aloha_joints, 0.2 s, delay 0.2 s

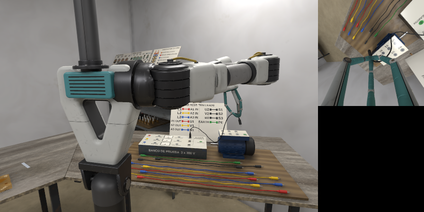R joints 97 51 -95 84 80 -104 18, 620 -462 1182, -7 -31 -95, 97 22 -14, 0, tips 0 -3 200, 3 4 201, -5 3 200. Torso joints 523. Base. Camera -462 -307 1461, 94 26 -21, 26 -97 -3
[1.686, 0.887, -1.659, 1.474, 1.404, -1.812, 0.312, 0.00, 0.000, -0.003, 0.200, 0.003, 0.004, 0.201, -0.005, 0.003, 0.200, 0.523, 0.000, 0.000, 0.000]

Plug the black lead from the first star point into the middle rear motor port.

[1.693, 0.932, -1.579, 1.577, 1.370, -1.704, 0.639, 0.35, 0.000, 0.029, 0.184, -0.035, -0.020, 0.176, 0.035, -0.021, 0.175, 0.523, 0.000, 0.000, 0.000]
